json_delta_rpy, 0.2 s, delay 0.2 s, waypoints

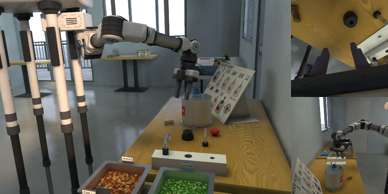R 675 -225 183, -22 -19 -96, 64 -77 0, 47. Base. Camera 519 -1324 467, -1 97 -25, 100 0 -5

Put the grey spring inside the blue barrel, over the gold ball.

{"arm": {"position": {"x": -13.4, "y": 20.3, "z": -16.0}, "rotation": {"roll": -2.0, "pitch": 2.3, "yaw": 18.0}}}
